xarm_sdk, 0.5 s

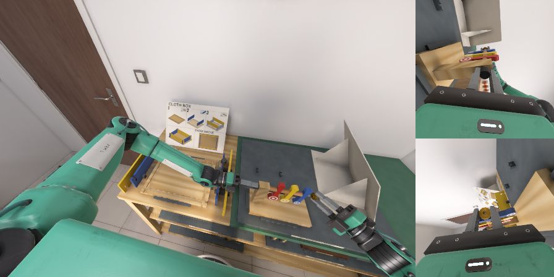R 468 -355 170, 75 66 -6, -9 1 -100, 26. L 462 -111 173, 1 -100 -3, -31 -3 95, 22. Base. Camera 135 16 720, 71 16 -68, 22 -98 0
right.set_servo_cartesian([468.1, -355.0, 169.7, -93.4, 4.1, -48.7])
right.set_gripper_position(199)
left.set_servo_cartesian([462.2, -110.8, 172.7, 91.8, -18.0, -0.2])
left.set_gripper_position(174)
base.move(0.0, 0.0, 0.0)

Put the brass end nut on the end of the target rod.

right.set_servo_cartesian([467.1, -341.2, 170.2, -93.4, 4.1, -48.7])
right.set_gripper_position(0)
left.set_servo_cartesian([462.0, -110.6, 173.2, 91.4, -18.0, -0.1])
left.set_gripper_position(3)
base.move(-0.1, 0.1, 0.0)
